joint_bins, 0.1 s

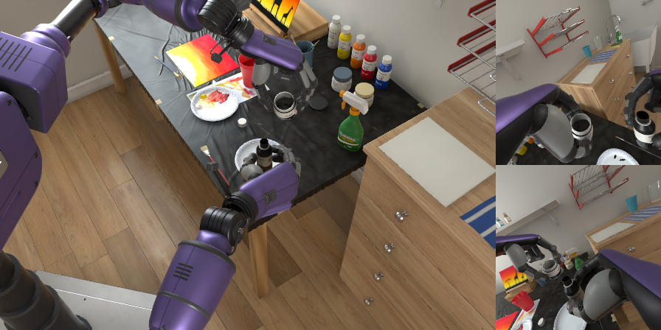R joints 71 -3 -80 80 50 -29 87, 668 463 203, -33 82 -47, 93 38 0, 39, tips 26 49 217, 42 113 219, 11 114 219, -17 75 98, -39 73 89. L joints -12 86 24 120 67 -60 47, 695 637 254, 14 -13 -98, -97 -20 -12, 63, tips 26 -37 217, 41 -125 219, 10 -125 219, -17 -74 98, -39 -73 89. Torso joints 402. Camera 865 -407 1339, -17 58 -80, 97 22 -5

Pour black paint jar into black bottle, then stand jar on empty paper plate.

128 128 128 128 128 128 128 36 128 128 128 128 128 128 128 128 128 128 128 128 128 128 128 129 137 126 131 131 130 123 73 128 128 128 128 128 128 128 128 128 128 128 128 128 128 128 128
